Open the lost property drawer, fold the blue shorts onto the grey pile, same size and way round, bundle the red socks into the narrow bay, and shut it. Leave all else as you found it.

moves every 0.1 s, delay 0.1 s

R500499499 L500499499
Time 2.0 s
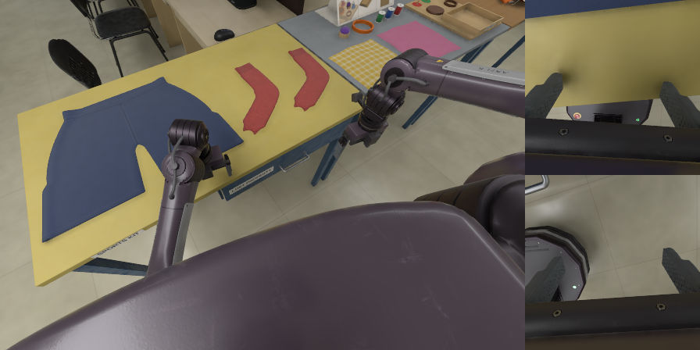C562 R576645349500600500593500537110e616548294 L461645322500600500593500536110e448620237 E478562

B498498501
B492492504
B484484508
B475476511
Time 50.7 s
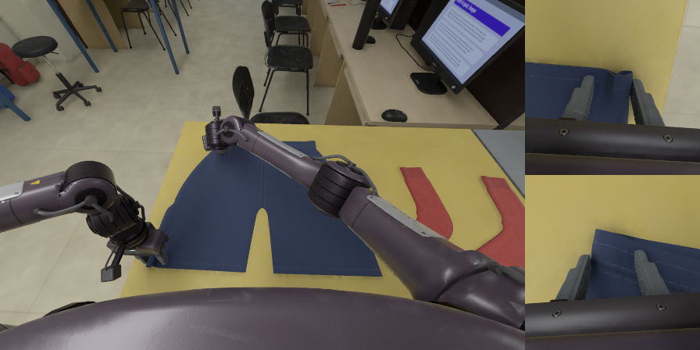C556 R463646386487580559597499523042e537584299 L429648281500599483400501505040e372554255 E500555

hold
hold
R501502499500500501493 L499502498500500502493
hold
hold
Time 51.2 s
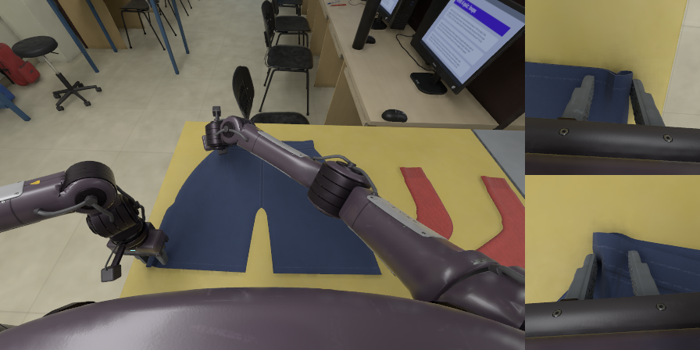C556 R463646386486579559597500523034e537585299 L429648281500599484400500505040e372554255 E500555

L499502498499500501504
hold
hold
R502502499499500500493 L499502498500500501492
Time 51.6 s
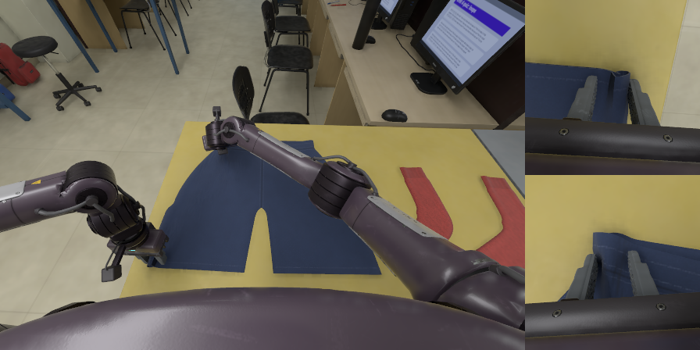C556 R463646386486579559597500523034e537585299 L429648281500599483400500505035e372554255 E500555

hold
hold
R502502499500500500504
hold
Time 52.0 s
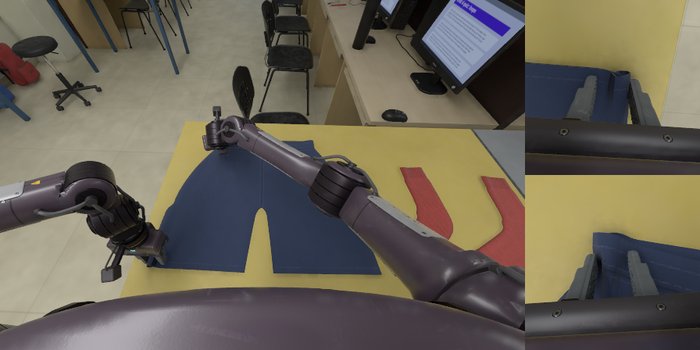C556 R463646386486580559597500523033e537585299 L429648281500599484400501505027e372554255 E500555

R501502498
R501502498500500500493 L499502498499499501493
hold
L499502498500500501500
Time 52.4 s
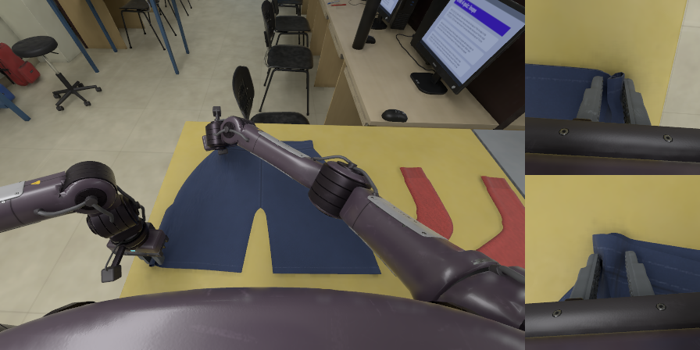C556 R463646386486579559597500523028e538585298 L429648281500599483400501505021e372554255 E500555

hold
hold
hold
R502502499499500500493 L499502499499500501493
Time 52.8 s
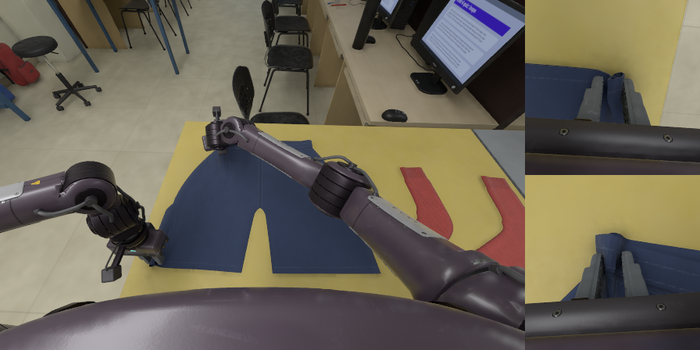C556 R463646386486579559597500523021e538585298 L429648281500599484400501505021e372554255 E500555

hold
hold
L499502498500500501504
R502502499500500500494 L499502498500500501494
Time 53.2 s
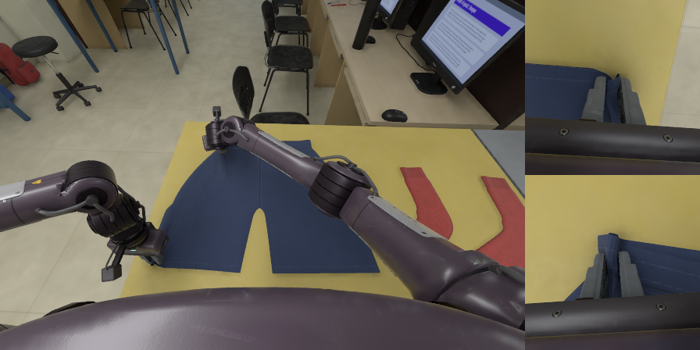C556 R463646386486580559597500523014e537585299 L429648281500599483400500505014e372554255 E500555

hold
hold
hold
hold
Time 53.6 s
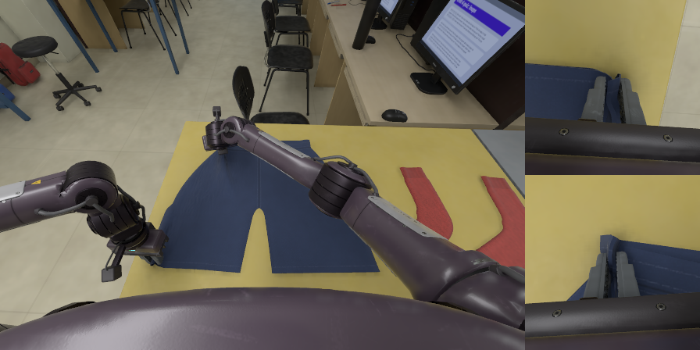C556 R463646386486579559597500523009e538585298 L429648281499599484400500505011e372554255 E500555

hold
R502503499500500500495 L499502498499500501495
R502503499500500500495 L499502498499500501495
R502502499499500499495
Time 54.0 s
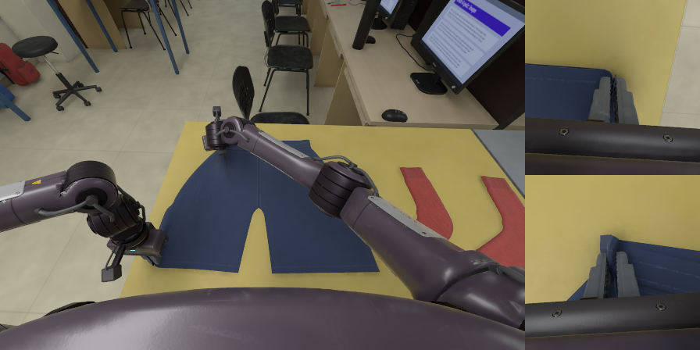C556 R463646386486579559597500523009e538585298 L429648281499599483400500505005e372554256 E500555

hold
hold
R502503499500500500500 L499502498500500500490
hold
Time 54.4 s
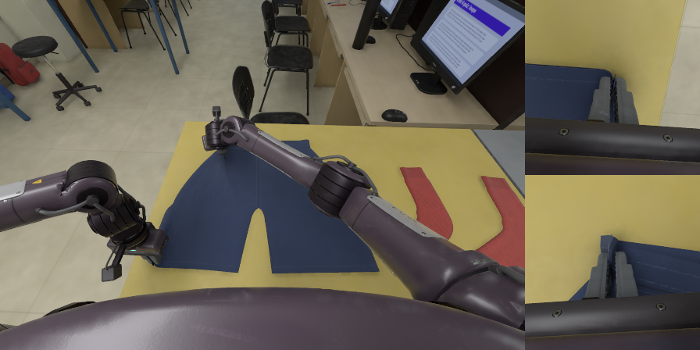C556 R463646386486580559597500523007e537585298 L429648281499599483400500505005e372554255 E500555

hold
hold
hold
hold
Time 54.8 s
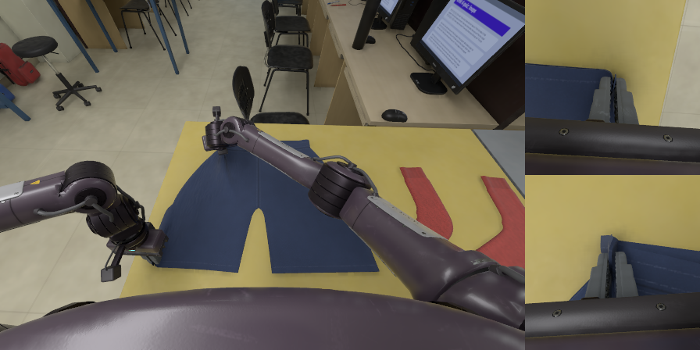C556 R463646386486579559597500523007e537585299 L429648281500599484400501505004e372554255 E500555

hold
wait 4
R503500499499500501500 L502496498498500501500
R505496500499501502500 L504489498497499502500
R506494500499501502500 L507485499497499502500
